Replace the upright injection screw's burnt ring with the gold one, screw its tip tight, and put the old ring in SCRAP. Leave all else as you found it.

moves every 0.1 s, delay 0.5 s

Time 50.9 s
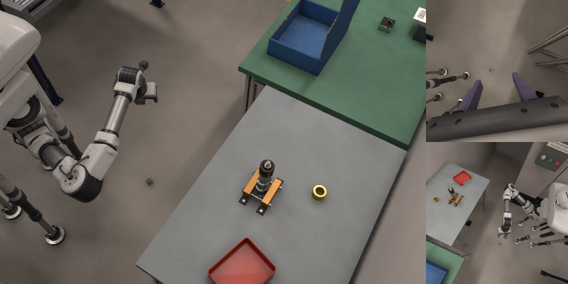C559 R442802478506594535600494499062e410762373

R500518500e500519500
R500514500e500517501
R500510500e499514501
R500506500
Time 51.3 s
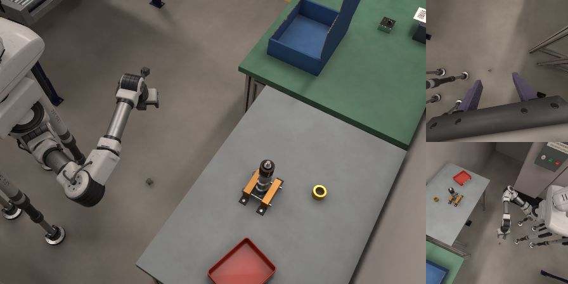C559 R442811478506594535600494498062e410770373

hold
R500501500
R500502500
hold
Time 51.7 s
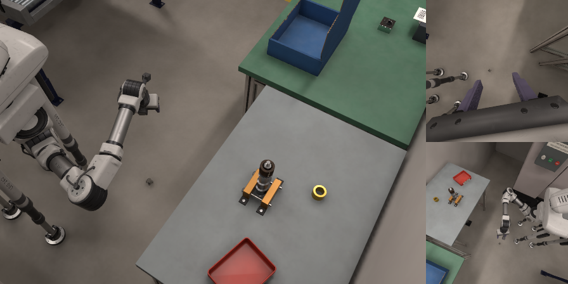C559 R442818478506594535600494498062e410779373

hold
R498511501500501500500
R495523502499502501500
R492536503498504502500
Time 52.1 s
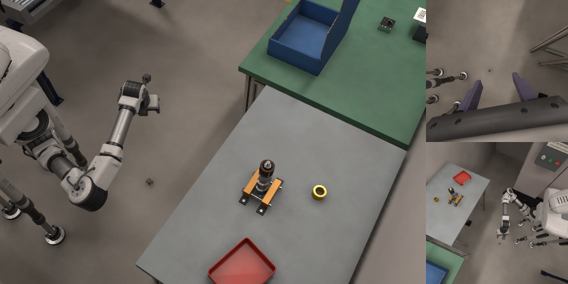C559 R442818478506594535600494498062e410779373

R490544504498505502500
R489550504498506502500
R489552503497506503500
R489553503497507503500
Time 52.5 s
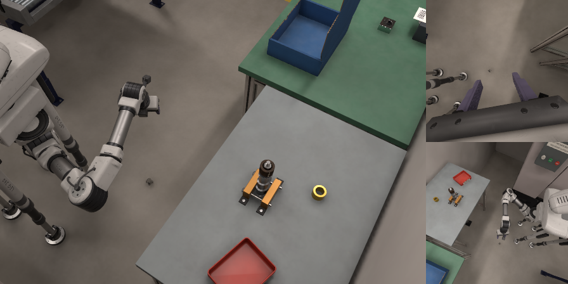C559 R441823479506594534600495497062e410781373

R490552504497507502500
R490552504497508502500
R490552503496508503500e515520511
R490552503496508503500e516524514
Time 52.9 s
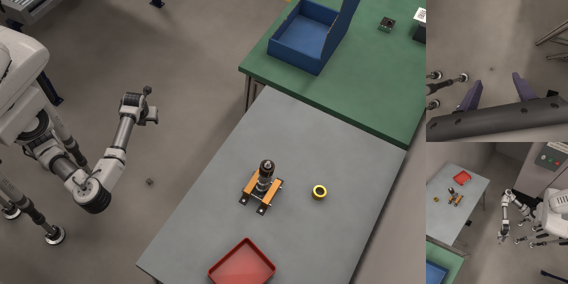C559 R437841480505595531599498490062e412784373

R490552503496508502500
R490552503497508502500
R491552503497508502500
R491552503496509502500
